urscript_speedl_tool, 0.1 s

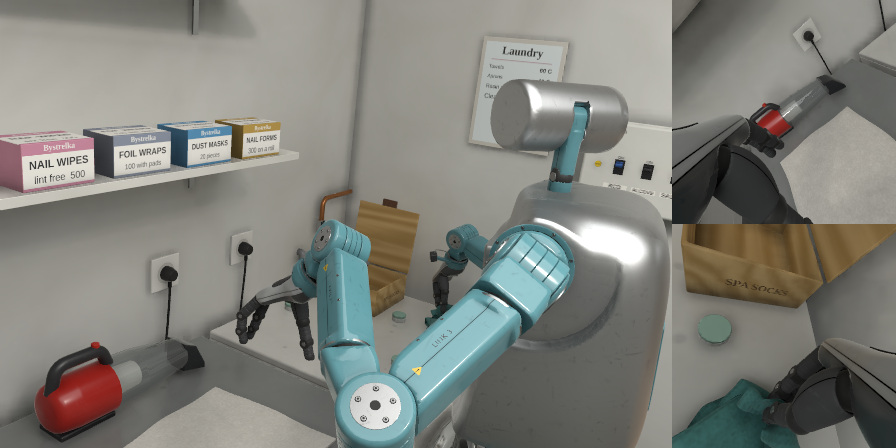R 367 691 1619, 7 94 -34, -18 34 92, 0, tips 18 37 125, 22 53 126, 8 51 125. L -53 483 924, 1 100 0, 90 -1 -44, 96, tips 15 12 123, 21 -106 124, 4 -106 125. Base. Camera 744, 3 28 96, 100 -9 0

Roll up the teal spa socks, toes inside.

speedl(in_tool([-0.003, 0.021, -0.003, 0.00, 0.00, 0.00]), a=5) # right
rq_move(255) # right
set_thumb([0.004, -0.005, 0.009]) # right
set_index([0.004, 0.015, 0.011]) # right
set_middle([0.000, 0.000, 0.000]) # right
speedl(in_tool([0.000, 0.000, 0.000, 0.00, 0.00, 0.00]), a=5) # left
rq_move(0) # left
set_thumb([0.000, 0.000, 0.000]) # left
set_index([0.000, 0.000, 0.000]) # left
set_middle([0.000, 0.000, 0.000]) # left
set_base([0.000, 0.000, 0.00])
